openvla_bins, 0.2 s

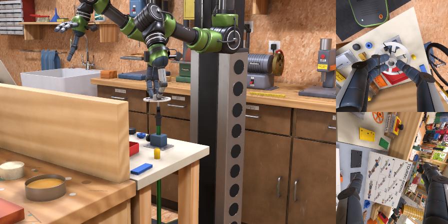R -406 -268 1585, -36 75 -56, -6 -61 -79, 126, tips 0 -75 146, 12 74 147, -12 74 147. L -34 -56 1245, -2 96 26, 40 25 -88, 13, tips 0 16 144, 12 -14 146, -12 -13 146. Base. Camera 380, 0 -98 -21

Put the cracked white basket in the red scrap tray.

128 128 128 128 128 128 255 128 128 128 128 128 128 128 128 128 105 134 115 129 138 130 0 128 123 123 128 133 125 128 133 125 128 128 128
